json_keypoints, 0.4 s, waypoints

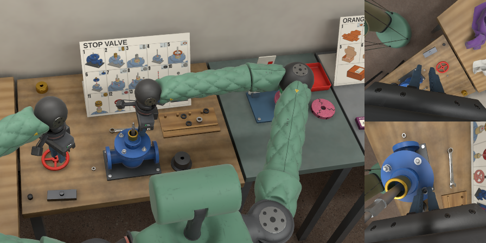R 610 -19 926, 1 7 -100, 100 -8 0, 12. L 458 283 1093, 0 0 -100, 81 59 0, 20. Base. Camera -459 309 2437, 56 -25 -79, -29 -95 10
{"right": {"points": [609.3, -27.0, 1045.5, 594.0, -17.7, 925.8, 626.0, -20.2, 925.8]}, "left": {"points": [457.8, 283.6, 1213.4, 473.7, 294.8, 1093.3, 441.3, 271.4, 1093.5]}, "base": [0.0, 0.0, 0.000]}

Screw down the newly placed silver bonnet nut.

{"right": {"points": [608.9, -27.2, 1046.3, 586.2, -16.4, 926.6, 633.0, -22.0, 926.5]}, "left": {"points": [457.1, 284.3, 1213.3, 473.6, 294.4, 1093.2, 441.1, 271.0, 1093.5]}, "base": [0.4, 0.1, 0.000]}
